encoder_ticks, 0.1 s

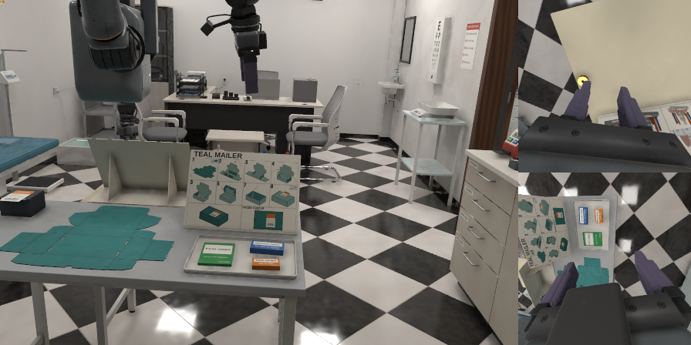R joints 5 126 14 124 -66 42 140, 374 -359 581, 12 19 -97, 2 -98 -19, 94. L joints 11 96 -127 76 27 20 -27, -97 723 140, 0 -3 -100, 84 -54 2, 44. Torso joints 622. Base. Camera 264 -1461 681, 12 95 -28, 99 -12 4
2101,3476,2204,3455,1298,2527,3638,94,2175,3142,602,2917,2360,2275,1737,44,622,0,0,2048

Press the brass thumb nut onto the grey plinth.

2101,3477,2204,3455,1298,2527,3639,94,2028,3028,599,2826,2511,2201,1711,45,622,0,0,2048
